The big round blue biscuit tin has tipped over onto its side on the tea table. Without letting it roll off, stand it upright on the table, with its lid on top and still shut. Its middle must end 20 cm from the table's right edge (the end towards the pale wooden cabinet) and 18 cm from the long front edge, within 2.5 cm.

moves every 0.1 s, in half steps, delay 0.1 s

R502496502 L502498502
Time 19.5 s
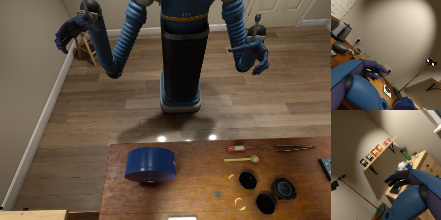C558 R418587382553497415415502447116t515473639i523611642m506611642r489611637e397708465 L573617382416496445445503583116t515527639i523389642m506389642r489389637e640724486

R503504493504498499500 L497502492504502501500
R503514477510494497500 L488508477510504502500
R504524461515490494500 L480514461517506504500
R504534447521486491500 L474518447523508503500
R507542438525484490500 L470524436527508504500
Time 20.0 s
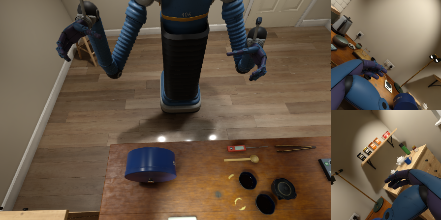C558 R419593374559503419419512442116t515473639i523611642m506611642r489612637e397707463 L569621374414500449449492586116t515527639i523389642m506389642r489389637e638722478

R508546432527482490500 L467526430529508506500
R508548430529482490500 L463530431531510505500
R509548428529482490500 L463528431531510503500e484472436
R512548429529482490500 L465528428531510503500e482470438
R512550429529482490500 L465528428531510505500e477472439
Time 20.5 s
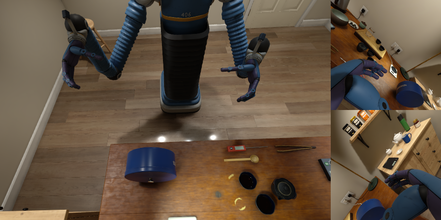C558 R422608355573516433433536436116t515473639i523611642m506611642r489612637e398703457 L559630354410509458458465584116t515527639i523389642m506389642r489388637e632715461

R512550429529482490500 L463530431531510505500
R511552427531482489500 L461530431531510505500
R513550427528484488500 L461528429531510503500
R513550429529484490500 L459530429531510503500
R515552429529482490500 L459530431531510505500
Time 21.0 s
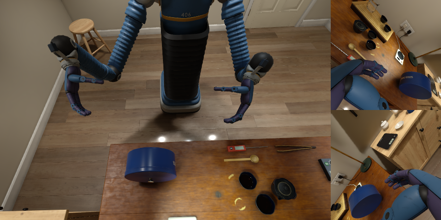C558 R426624336585523452449561439116t515473639i523611642m506611642r489612637e401698448 L547639335405515471468440574116t515527639i523389642m506389642r489388637e623708445

R515550429529482490500 L459530431531508505500
R517552429529482490500 L459530431531508503500
R518552431529484490500 L457530432529510504500e468456446
R520552430529484490500 L458530434529510506500e494444444
R522552430527482490500 L458530434531508505500e488442445
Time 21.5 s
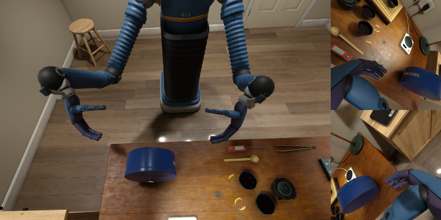C558 R431639317594523474467581451116t515473639i523611642m506611642r489612637e406689435 L535648317402516486479420556116t515527639i523389642m506389642r489388637e615696430

R522552430527482490500e518450449 L458532434531508503500e485434444
R522552432529484490500e499438454 L454532434531510505500e485426442
R522554432529484490500e506430448 L456532434531510505500e487420441
R522556432527484490500 L456534434529508504500e461422441
R525552436525484492500 L460530439527508504500e439430447
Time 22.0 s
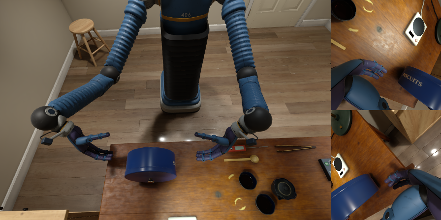C558 R437655299599516496484594470116t515473639i523611642m506611642r489612637e410672421 L522658299401513499487406532116t515527639i523389642m506389642r489388637e610677415

R524544444523486492500 L462528447525508504500
R520534457519490495500 L467522458521506503500
R518524469514494496500 L473512472514504502500
R511512482508496499500 L486506486508502499500
L495500495
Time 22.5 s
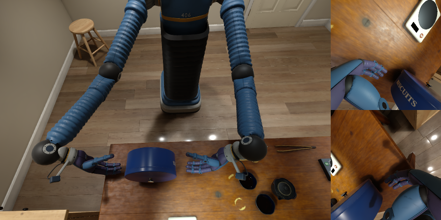C558 R441664288599509509492598484116t515473639i523611642m506611642r489612637e418654409 L514664289401510508492402516116t515527639i523389642m506389642r489388637e596664407

hold
R503498504 L503494504500498500500
hold
L502496502
hold
R503494504
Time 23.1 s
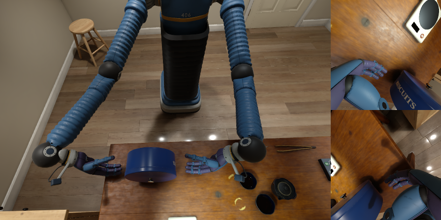C558 R441664288599510508492598484116t515473639i523611642m506611642r489612637e418654408 L514664289401510507491402515116t515527639i523389642m506389642r489388637e596664406

R505490505
R505490507
hold
hold
hold
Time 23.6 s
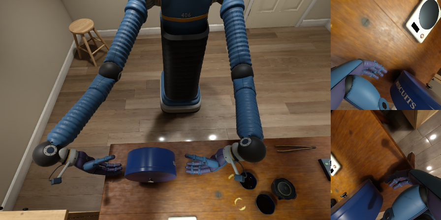C558 R441664289599510508492598484116t515473639i523611642m506611642r489612637e418654409 L514664289401510507491402515116t515527639i523389642m506389642r489388637e596664406

R527498502502492500500 L474500500500508502500
R549504503504486499500 L447502500502516502500
R559504501502486500500 L441502501502516502500
R549502501500488502500 L452502501502512500500
R540494500501492504500 L466496501499508496500
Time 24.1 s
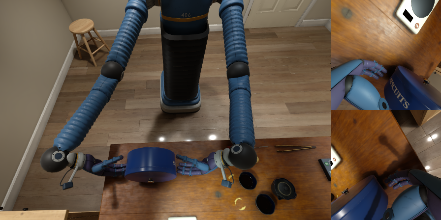C558 R452666288598509518493599485116t515473639i523611642m506611642r489612637e424650405 L502666289402509518494401514116t515527639i523389642m506389642r489388637e585655403

R527488502499496506500 L478488499499502494500
R519484503497500509500 L486484500498498490500
R516482502498502510500 L488482500496498488500e490462489
R516480502496502515500 L488478500494498487500e494460489
R518478501494502515500 L490480502494498485500e493464491
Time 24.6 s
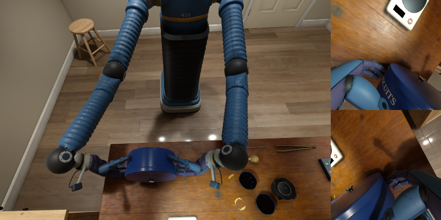C558 R456663288596519519484597484116t515473639i523613642m506611642r489612637e426650405 L498663288403518518485403517116t515527639i523387642m506389642r489388637e583649401

R519480503494502511500 L488480504494498489500e489474494
R517480504493502507500i501496501 L488478504493498493500i501504501
R513478504492502503500 L488480504493500497500i501505501
R513478504492500499500i501493502 L489478506492500499500i501507502
R513478506492500499500i501492503m500496501 L489478508492500501500m500503501
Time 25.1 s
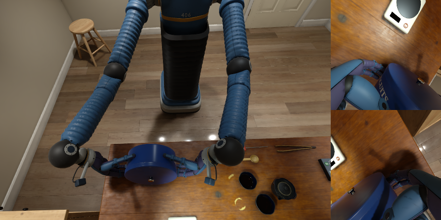C558 R459660288595527515477595478116t515472638i523616640m506614641r489612637e426653406 L496660287405527515477405522116t514529638i523384641m506387642r489388637e585647400

R513478506491500497500i501490503m500495501 L489480508492500501500t501498501i500509503
R511484504493498497500t501502501i501489503m500494501 L489484508t502497501i500510503m500504501
R511490504i501488503 Lt502496502i500511503
Rt501503501i501487503m500493501 L491494505499502504500i500512503m500505501
Ri501486503 Lt502495502i501513503
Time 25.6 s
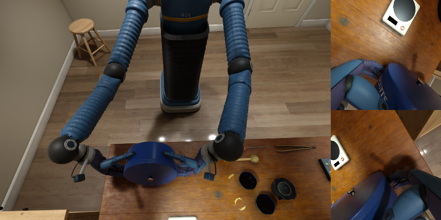C558 R459658288595529514476593474116t515471638i523615641m506614641r489612637e425655406 L496658288405528513476406526116t514530637i523385641m506387642r489388637e586648400

Rt501504502i501486504m500493502 L491494505
Ri501485504m501492502 Lt502494503i501513504m501505501
Rt501505502i501484503 Lt503494503i501514504
Rt502506502i501484503 Lt503492503i500515503
Rt502507503m500492501 L489494506499502504500i500515503m500505500
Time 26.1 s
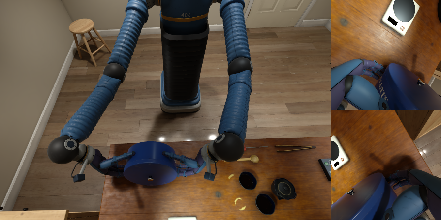C558 R459658288595529514475593474116t515470637i523614641m506612642r489612637e425655407 L496658288405528513476407526116t515530637i523386642m506388642r489388637e586648400

R510490502491498495500i501484504 L489492506492502503500t502491503i500515503
R510488502481498495500t501507503i501483504 L486490504482502503500t502492503i500516503
R509486503473498496500t501508503i501483504m500492501 L486488504474502504500i500517503m500506501
R508484501469496497500t501509504i500482504 L484488504470502503500t502491503i500518503
R508488501467496495500m500492501 L484490502468504501500t502490504i500518504
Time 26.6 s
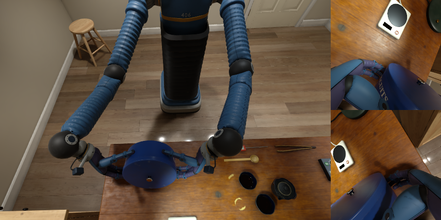C558 R458657287594532510475587458116t515470638i523613642m506611642r489612637e422661410 L495657287405530509476412542116t515529638i523386641m506389642r489388637e590653402

R508492501465496495500t501510504i500482504 L484492500464504501500t502489504i500518504
R508496501463494498500t502511504i501481503 L482498501464504501500t502488504i500519504
R508498499463494498500 L482500503464504501500t502487505m500505501
R508502499463494498500t502511504i501480503m501492500e495536521 L482504503464504499500t503487505i500520504e506528511
R508508501464494499500t502511504 L482510503464504499500t503486505
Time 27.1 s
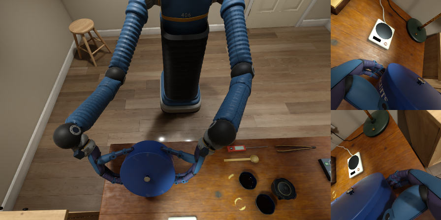C558 R456657286594535501476569432116t515472638i523613642m506611642r489612637e419671416 L494658286406534501475431569116t515530638i523387642m506390642r489388637e596661405

R508510501464494499500t502512504 L482510501464506499500t503484506
R510514498464494499500i500480504m500493501 L484516500464506499500i500520504m500504501
R510520498464496499500t502513505i500479504 L484518500464504499500t503483506m500503501
R510524498464496499500t503512504m500494501 L482524501464504499500i500521504
R508526499462496500500 L482524501464504499500t504483506i501521503m501503500
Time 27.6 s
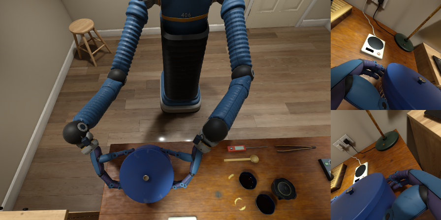C558 R454663284593536492476542413116t514472638i523612642m506609642r489612637e418683424 L492663284407536492476459588116t514529638i522387642m505390643r489388637e599671410

R510530498462496500500t503513505 L482530501464502499500i501522503
R510536498464496499500i501479504 L482532499464502499500m501502500e491534518
R510536497464496499500t503514505m501496501 L482534499464502499500i501522503e489532518
R510536497465496499500i501478503 L482534501466502501500t505482506e485532519
R510534497467496499500t504514505m501497501 L482534501468502501500i501522503m500501499
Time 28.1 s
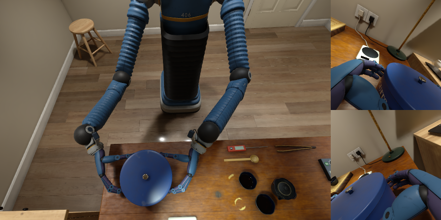C558 R453673282592533481476510403116t515473639i523612642m506609642r489612637e422694431 L491673282408534480476490596116t514529638i523388642m506391643r489388637e601681416

R512528498476498500500t504513505 L484526500474502500500t505481507m500501500
R512520500482498499500m501498500 L484518500482502501500i501523504m500501500
R514514502i501479503 L484512502490502502500m500499500
R516514502m501499500 L486512504t505480507i501523504m500499500
R516508502t504513505 L486508504i501524504m500499500
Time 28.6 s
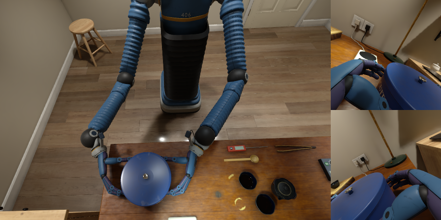C558 R452679281592530476476497403116t515472638i523611642m506609642r489612637e425699434 L490679281408531476476503597116t515529638i523388642m506390642r489388637e600685419

R516506502m501500500 L486504504t505481507m500499500
Rt503512504m500501500
Lt503482506i499525503
R517498504498496500500t503512504 Lt502482506
Rm499501500 Lt502483506i498525504
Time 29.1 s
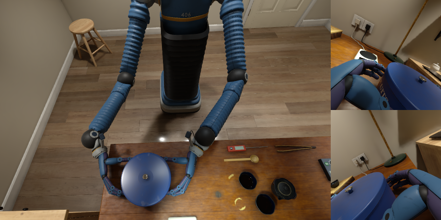C558 R452680281593530476476497403116t516473639i523612642m507610642r489612637e425699434 L490680281408531476476504597116t517529638i525388642m506389642r489388637e600685419

Lt501482506
Rt502510504i501477504 Li498525504
Rt501510504
Lt501481506i498526503
R514496502i501477503 L489500506
R498494500 L505498505t501481506i498526503
